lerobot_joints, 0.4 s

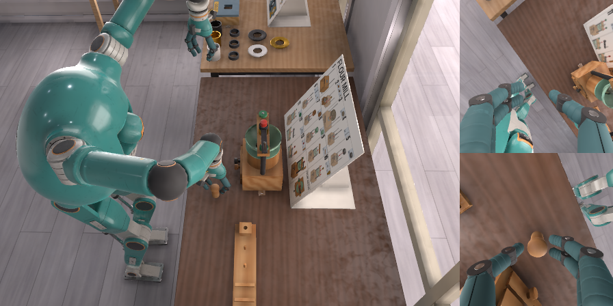R joints 121 53 -112 113 -83 57 107, 432 -110 52, -1 0 -100, -89 46 0, 39, tips 0 -28 145, 12 28 147, -12 28 146. L joints 138 86 -86 114 -56 100 22, 388 243 350, -1 -1 -100, 80 -60 0, 39, tips 0 29 145, 12 -28 146, -12 -28 146. Torso joints 430. Base. Camera 549 -874 1221, -5 62 -79, 100 3 -3
{"right_j1.pos": 121.3, "right_j2.pos": 52.5, "right_j3.pos": -111.7, "right_j4.pos": 112.8, "right_j5.pos": -83.1, "right_j6.pos": 57.1, "right_j7.pos": 107.0, "right_grip.pos": 31, "right_thumb_x.pos": 0.0, "right_thumb_y.pos": -28.4, "right_thumb_z.pos": 145.1, "right_index_x.pos": 11.5, "right_index_y.pos": 27.9, "right_index_z.pos": 146.8, "right_middle_x.pos": -11.5, "right_middle_y.pos": 27.8, "right_middle_z.pos": 146.4, "left_j1.pos": 138.4, "left_j2.pos": 86.4, "left_j3.pos": -85.6, "left_j4.pos": 113.7, "left_j5.pos": -56.4, "left_j6.pos": 100.5, "left_j7.pos": 21.7, "left_grip.pos": 31, "left_thumb_x.pos": 0.0, "left_thumb_y.pos": 28.8, "left_thumb_z.pos": 144.9, "left_index_x.pos": 11.5, "left_index_y.pos": -27.5, "left_index_z.pos": 146.1, "left_middle_x.pos": -11.5, "left_middle_y.pos": -28.0, "left_middle_z.pos": 146.2, "t1.pos": 430.1, "forward.pos": 0.0, "left.pos": 0.0, "turn_left.pos": 0.0}

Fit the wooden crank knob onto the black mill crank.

{"right_j1.pos": 120.4, "right_j2.pos": 51.0, "right_j3.pos": -113.8, "right_j4.pos": 112.1, "right_j5.pos": -85.0, "right_j6.pos": 54.6, "right_j7.pos": 108.0, "right_grip.pos": 31, "right_thumb_x.pos": 0.0, "right_thumb_y.pos": -28.5, "right_thumb_z.pos": 145.1, "right_index_x.pos": 11.5, "right_index_y.pos": 28.0, "right_index_z.pos": 146.8, "right_middle_x.pos": -11.5, "right_middle_y.pos": 27.9, "right_middle_z.pos": 146.3, "left_j1.pos": 138.7, "left_j2.pos": 86.5, "left_j3.pos": -85.4, "left_j4.pos": 113.6, "left_j5.pos": -56.3, "left_j6.pos": 100.7, "left_j7.pos": 21.8, "left_grip.pos": 31, "left_thumb_x.pos": 0.0, "left_thumb_y.pos": 28.8, "left_thumb_z.pos": 144.9, "left_index_x.pos": 11.5, "left_index_y.pos": -27.6, "left_index_z.pos": 146.1, "left_middle_x.pos": -11.5, "left_middle_y.pos": -27.5, "left_middle_z.pos": 146.1, "t1.pos": 429.0, "forward.pos": 0.0, "left.pos": 0.0, "turn_left.pos": 0.0}
